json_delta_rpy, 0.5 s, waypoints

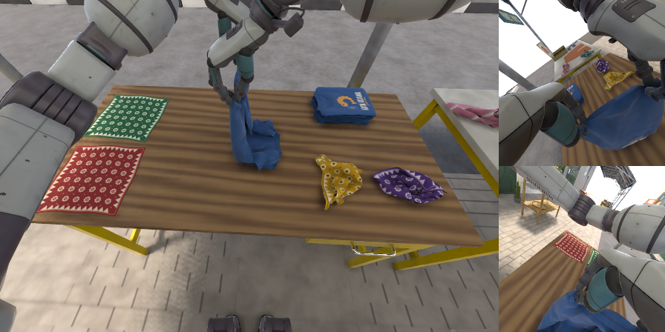R 622 41 1095, -1 -1 -100, 5 100 -1, 0, tips 22 50 152, 30 69 154, 6 68 153. L 803 31 1096, 1 0 -100, 5 100 0, 0, tips 23 -51 151, 30 -71 154, 5 -69 153. Base. Head 0 56. Camera 198 0 1406, 56 0 -83, 0 -100 0

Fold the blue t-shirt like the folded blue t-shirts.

{"right": {"position": {"x": 2.0, "y": 51.0, "z": -45.8}, "rotation": {"roll": 0.2, "pitch": -0.2, "yaw": 0.0}, "thumb": {"thumb_x": 2.2, "thumb_y": 21.9, "thumb_z": -9.0}, "index": {"index_x": -0.8, "index_y": -17.0, "index_z": -7.0}, "middle": {"middle_x": 0.5, "middle_y": -6.1, "middle_z": -2.8}}, "left": {"position": {"x": 2.6, "y": 50.8, "z": -46.5}, "rotation": {"roll": 0.1, "pitch": 0.1, "yaw": 0.0}, "thumb": {"thumb_x": 1.8, "thumb_y": -18.6, "thumb_z": -7.7}, "index": {"index_x": -0.6, "index_y": 15.7, "index_z": -6.2}, "middle": {"middle_x": 0.9, "middle_y": 4.6, "middle_z": -2.0}}, "base": {"forward": 0.2, "left": 0.0, "turn_left": 0.0}}
